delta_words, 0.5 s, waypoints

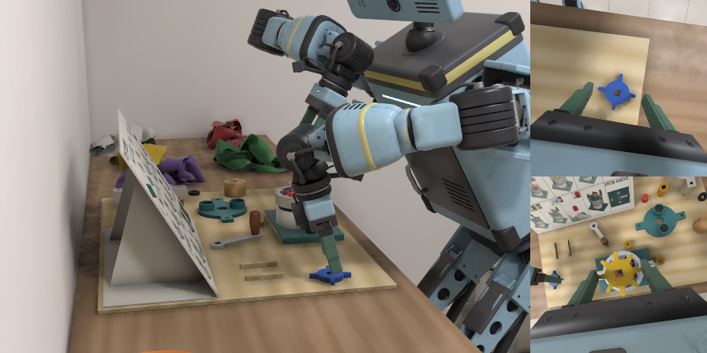R 78 334 1585, -48 87 -10, -20 1 98, 75. L 115 486 1298, 26 96 1, 6 0 -100, 86. Base. Camera 536, 0 25 97, 100 1 0

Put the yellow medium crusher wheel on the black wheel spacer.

R left 2 down 24 tipaway 0 close 10 L right 0 B500500500
